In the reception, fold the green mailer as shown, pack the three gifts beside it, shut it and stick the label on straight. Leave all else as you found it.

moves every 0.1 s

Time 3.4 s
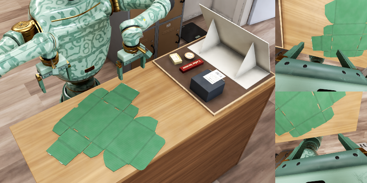C546 R414718465499600500422500437110e349682441 L492715483500600500422500437110e527666546

hold
B498498499
B493493498
B486487496
R497499501 L497498501 B479480494
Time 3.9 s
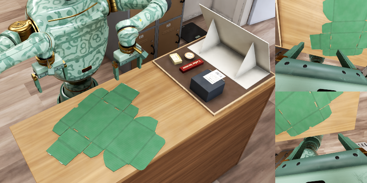C546 R408718465499600500422499438110e344682442 L486715482500600500422500438110e523666546

B473475492
B469471491
B466469490
B466468490
B467469490
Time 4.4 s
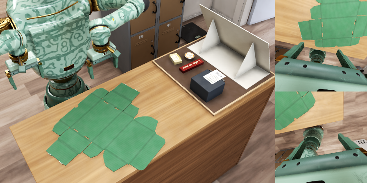C546 R380718469499600500420500440110e317682448 L458714483500600500420500441110e500666545

R500500500 L500500500 B470472491
B473476492
B479481494
B486487496
B493493498
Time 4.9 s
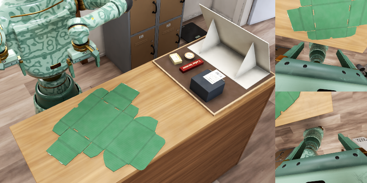C546 R362718472500600500418500442110e297682453 L441714484500600500418500442110e482666545

hold
hold
hold
hold
hold
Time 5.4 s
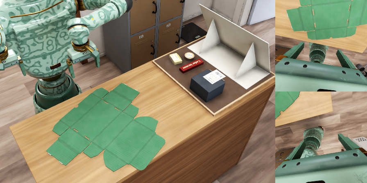C546 R362718472499600500418500442110e296682453 L441715484500600500418500442110e481666545

R500496501e499495501 L500496501e498489502
R500488501e498484504 L500488501e493474506
R499480502e496475505 L499478502e491464508
R498476502e497473506 L498475502e490463507
R500475501e497473506 L499476501e490466506
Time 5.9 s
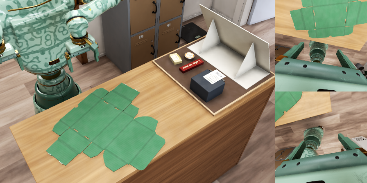C546 R362710472499600500418500442110e295673455 L441707485500600500418500442110e477652548

R501480500e498475505 L501481499e492472504
R501487499e498481504 L501488499e494480502
Le497491501
hold
hold
